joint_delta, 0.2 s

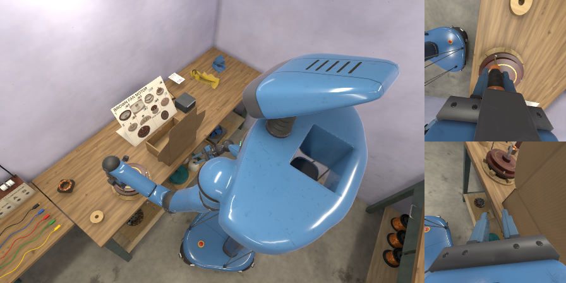R joints 4 -29 111 55 -55 66, 369 -89 128, 55 63 -55, 81 -26 52, 30. L joints 11 22 90 0 -110 84, 557 305 206, 3 0 -100, 100 8 3, 30. Torso joints 824. Base. Camera -8 502 1380, 25 -51 -83, -80 -58 11

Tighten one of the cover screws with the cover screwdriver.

L500498500503505771470 B500500500
